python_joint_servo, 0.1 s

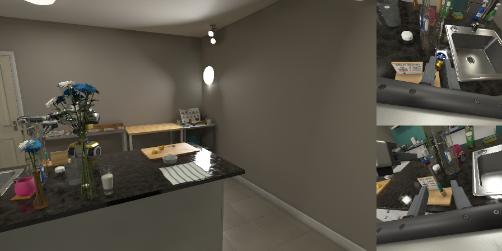R joints 87 68 -92 125 -108 8 23, 469 -95 238, 56 80 -20, 79 -59 -15, 45. L joints 122 18 -110 114 -122 95 114, 507 88 272, 82 31 -47, 35 -94 0, 15. Torso joints 465. Base. Camera 1918 1492 608, -97 -15 -18, -15 99 -1
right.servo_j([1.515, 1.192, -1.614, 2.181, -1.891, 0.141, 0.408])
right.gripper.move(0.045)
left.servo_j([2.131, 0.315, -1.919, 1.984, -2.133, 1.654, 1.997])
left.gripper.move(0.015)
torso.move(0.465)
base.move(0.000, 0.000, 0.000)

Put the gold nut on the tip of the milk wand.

right.servo_j([1.442, 1.042, -1.660, 2.079, -1.839, 0.071, 0.224])
left.servo_j([2.115, 0.320, -1.936, 1.974, -2.165, 1.624, 1.989])
left.gripper.move(0.009)
torso.move(0.472)
